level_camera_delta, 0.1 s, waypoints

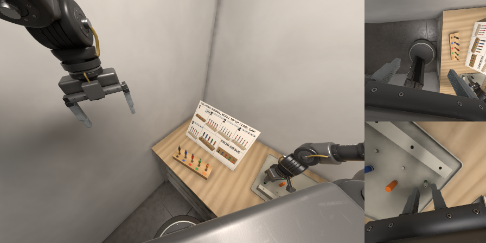R 495 730 237, 0 100 0, -100 0 -6, 28. L -208 245 259, 4 100 -8, 88 0 48, 110. Base. Camera 787, 0 72 69, 100 0 0

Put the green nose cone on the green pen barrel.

R499520499500502501500 L500500500 B500500500
